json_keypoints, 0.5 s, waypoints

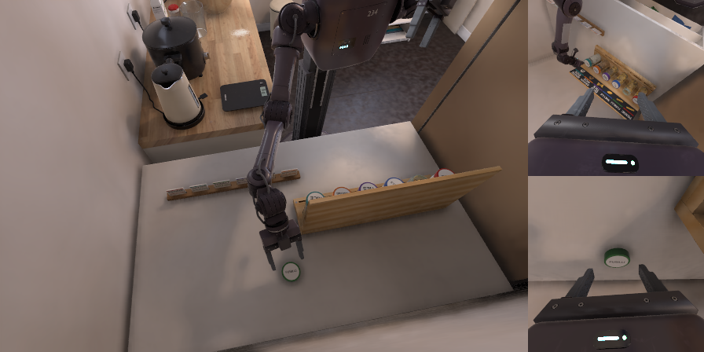R 740 -452 58, 60 4 -80, -7 100 0, 82. L 332 66 413, 46 -45 -76, -9 84 -54, 80. Base. Camera 884 -531 862, -49 10 -87, 28 96 -4
{"right": {"points": [667.1, -457.1, 153.4, 743.3, -502.8, 57.9, 735.9, -401.0, 57.9]}, "left": {"points": [276.7, 119.8, 504.3, 328.0, 107.9, 385.4, 337.0, 24.4, 439.7]}, "base": [0.0, 0.0, 0.000]}

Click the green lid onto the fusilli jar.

{"right": {"points": [694.3, -453.0, 114.8, 770.1, -493.9, 19.0, 762.5, -400.2, 19.1]}, "left": {"points": [277.3, 119.9, 504.1, 328.5, 107.9, 385.2, 337.6, 24.4, 439.6]}}
